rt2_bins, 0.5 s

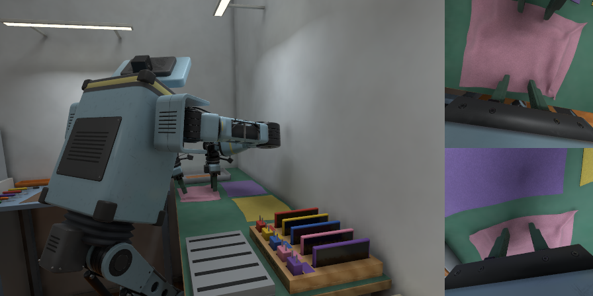R 406 -118 825, 0 1 -100, -73 -68 -1, 41. L 308 -13 828, 20 -23 -95, -74 -68 1, 39. Base. Camera -575 -752 1176, 85 50 -13, 50 -86 -3

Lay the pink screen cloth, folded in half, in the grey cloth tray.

0 128 128 118 128 128 128 161 128 128 118 128 128 128 165 128 128 128
